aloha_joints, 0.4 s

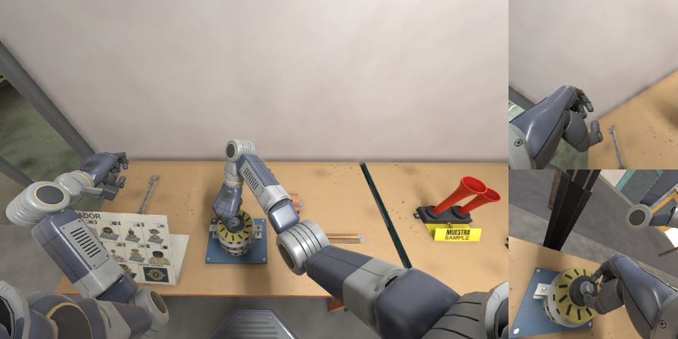R joints -29 49 0 44 31 -114 -121, 417 71 186, -1 -1 -100, -93 38 0, 16, tips 14 25 124, 15 69 125, 6 43 74, -10 40 66, -21 39 59. L joints 31 17 11 110 35 -78 -35, 494 391 331, 41 0 -91, -91 0 -41, 9, tips 17 -30 106, 18 -64 108, 7 -44 74, -10 -40 66, -21 -39 60. Torso joints 803. Base. Head 0 50. Camera 112 3 810, 64 0 -77, 0 -100 0
[0.548, 0.299, 0.198, 1.918, 0.612, -1.360, -0.618, 0.10, 0.017, -0.030, 0.106, 0.018, -0.064, 0.108, 0.007, -0.044, 0.074, -0.010, -0.040, 0.066, -0.021, -0.039, 0.060, -0.513, 0.853, -0.001, 0.760, 0.543, -1.995, -2.107, 0.16, 0.014, 0.025, 0.124, 0.015, 0.069, 0.125, 0.006, 0.043, 0.074, -0.010, 0.040, 0.066, -0.021, 0.039, 0.059, 0.803, 0.000, 0.000, 0.000, 0.001, 0.871]

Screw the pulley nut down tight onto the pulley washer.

[0.548, 0.299, 0.198, 1.917, 0.612, -1.360, -0.618, 0.10, 0.017, -0.030, 0.106, 0.018, -0.064, 0.108, 0.007, -0.044, 0.074, -0.010, -0.040, 0.066, -0.021, -0.040, 0.060, -0.513, 0.859, -0.006, 0.748, 0.542, -2.001, -2.125, 0.16, 0.015, 0.026, 0.124, 0.015, 0.068, 0.125, 0.006, 0.044, 0.074, -0.010, 0.040, 0.066, -0.021, 0.040, 0.059, 0.803, 0.000, 0.000, 0.000, 0.001, 0.871]
